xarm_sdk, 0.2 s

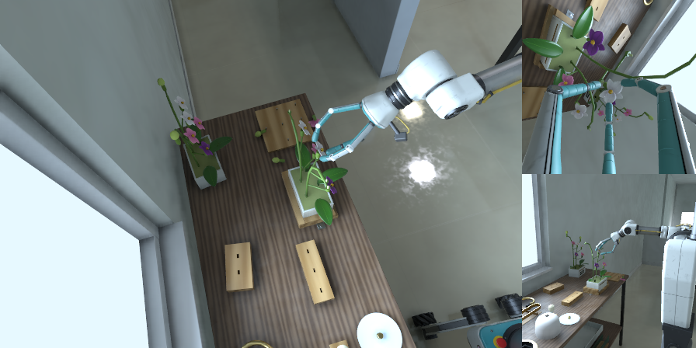R 641 -600 318, 75 4 -66, 65 6 75, 48, tips 0 -25 199, 29 17 200, -29 17 200. Base. Camera 813 -158 1079, 0 -48 -88, -98 19 -10
arm.set_servo_cartesian([641.4, -599.9, 318.5, 131.1, 1.1, 94.3])
arm.set_gripper_position(235)
arm.move_thumb(0.0, -25.2, 199.5)
arm.move_index(29.0, 16.7, 199.6)
arm.move_middle(-28.6, 16.6, 199.7)
base.move(0.0, 0.0, 0.0)

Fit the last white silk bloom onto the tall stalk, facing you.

arm.set_servo_cartesian([642.2, -599.2, 315.6, 131.6, 0.9, 94.3])
arm.set_gripper_position(161)
arm.move_thumb(0.0, -24.3, 198.7)
arm.move_index(25.9, 14.5, 199.6)
arm.move_middle(-25.0, 15.4, 198.5)
